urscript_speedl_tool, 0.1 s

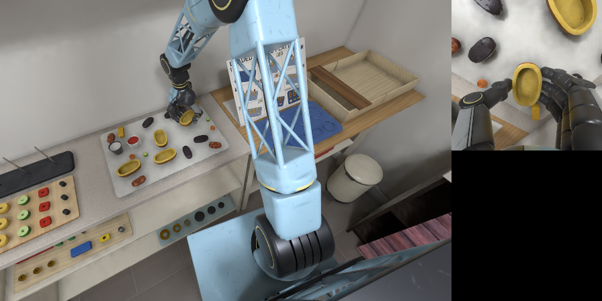R -177 700 679, 0 100 1, -91 0 42, 52, tips 0 -39 176, 30 34 178, 0 37 178, -30 34 178. Camera 761, 0 82 57, 100 0 0

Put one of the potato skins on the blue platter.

speedl(in_tool([-0.031, -0.199, -0.077, -0.01, -0.01, -0.51]), a=5)
rq_move(192)
set_thumb([0.000, 0.000, 0.000])
set_index([0.000, 0.000, 0.000])
set_middle([0.000, 0.000, 0.000])
set_ring([0.000, 0.000, 0.000])
